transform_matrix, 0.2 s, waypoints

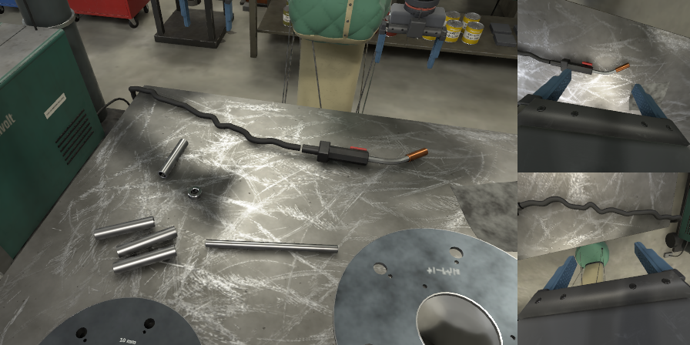R 561 -312 288, 0 0 -100, 0 -100 0, 105. L 611 193 274, 0 0 -100, 0 100 0, 110. Camera 1495 47 773, -66 -16 -73, -22 97 -1
right matrix: 1.000 0.000 -0.002 0.561 0.000 -1.000 0.001 -0.312 -0.002 -0.001 -1.000 0.288; gripper: 0.105
left matrix: -1.000 0.000 -0.001 0.611 0.000 1.000 0.001 0.193 0.001 0.001 -1.000 0.274; gripper: 0.110

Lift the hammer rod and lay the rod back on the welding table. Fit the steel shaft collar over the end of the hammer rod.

right matrix: 1.000 0.009 -0.002 0.566 0.009 -1.000 0.001 -0.311 -0.002 -0.001 -1.000 0.285; gripper: 0.069
left matrix: -0.999 -0.035 -0.001 0.619 -0.035 0.999 0.002 0.189 0.001 0.002 -1.000 0.270; gripper: 0.070
